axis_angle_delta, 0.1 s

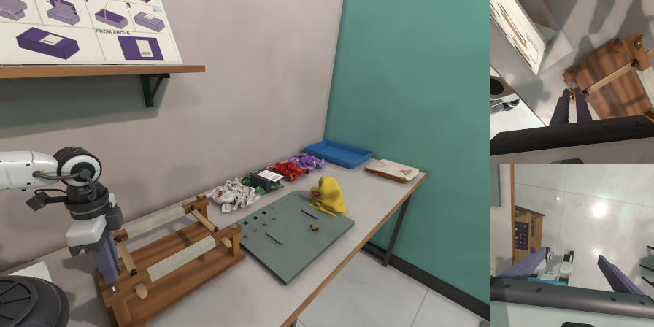R 416 -145 416, 0 0 -100, 0 -100 0, 128. L 149 533 185, 0 0 -100, 44 90 0, 14. Base. Head 49 24. Camera 131 69 610, 60 69 -41, 75 -66 0

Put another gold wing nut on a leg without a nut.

right position: 0.0 0.0 0.0
left position: -0.5 0.2 -1.0; rotation: -0.04 0.02 1.00 0.5; gripper: 0.0
base: 0.0 0.0 0.0
